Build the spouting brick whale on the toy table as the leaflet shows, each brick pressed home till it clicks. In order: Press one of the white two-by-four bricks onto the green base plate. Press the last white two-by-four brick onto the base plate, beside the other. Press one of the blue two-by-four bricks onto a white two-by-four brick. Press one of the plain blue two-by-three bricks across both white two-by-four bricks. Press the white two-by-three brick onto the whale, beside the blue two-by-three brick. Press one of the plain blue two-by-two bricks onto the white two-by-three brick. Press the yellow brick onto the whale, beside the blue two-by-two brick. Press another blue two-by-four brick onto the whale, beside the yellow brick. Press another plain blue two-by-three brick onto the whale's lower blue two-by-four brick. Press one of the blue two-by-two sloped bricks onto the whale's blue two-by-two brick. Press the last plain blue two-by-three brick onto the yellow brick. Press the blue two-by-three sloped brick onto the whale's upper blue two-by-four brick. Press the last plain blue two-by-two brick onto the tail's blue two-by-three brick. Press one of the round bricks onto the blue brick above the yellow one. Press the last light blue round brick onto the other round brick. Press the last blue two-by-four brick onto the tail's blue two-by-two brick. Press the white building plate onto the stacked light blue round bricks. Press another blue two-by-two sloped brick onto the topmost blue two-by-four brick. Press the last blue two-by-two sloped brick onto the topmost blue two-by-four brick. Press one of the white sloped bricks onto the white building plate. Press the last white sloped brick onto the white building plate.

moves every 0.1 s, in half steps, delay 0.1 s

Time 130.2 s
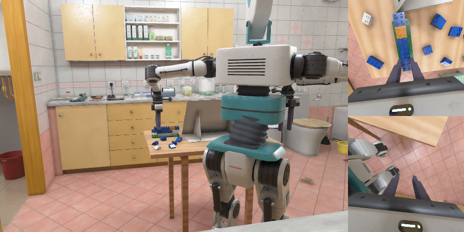C512 R646588572500600500595500531046e713513538 L474608670500600500517500402030e471512600

L502512499
L501516497
hold
L503512496
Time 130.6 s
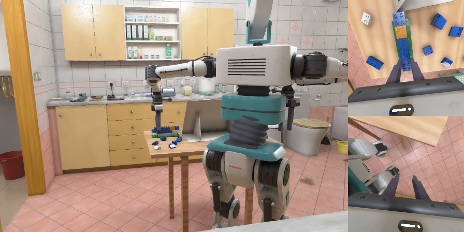C512 R646588572500600500595500531046e713513538 L474608670500600500517500402030e471512601

hold
hold
L502506499
L500500500500500500516
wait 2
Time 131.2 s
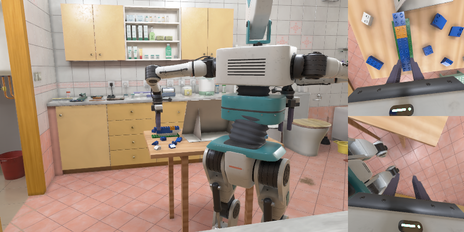C512 R646588572500600500595500531046e713514538 L474608670500600501517501401030e471512600

hold
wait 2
L500498500
L500490500
L500478500e499504489
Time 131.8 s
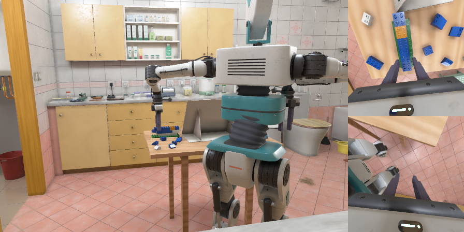C512 R646588572500600500595500531046e713513538 L474608670500600501517501401046e471512600

L499458498
L500442500
L500434500
L500436500
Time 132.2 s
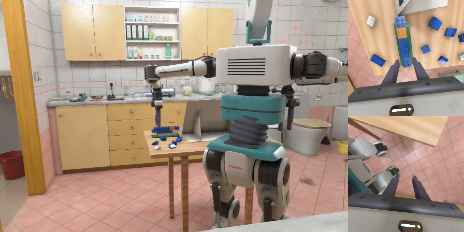C512 R646588572500600500595500531046e713513538 L474599670500600501517501402046e471511597

L500452500
L502472499
L500488500
L500496500498500501500
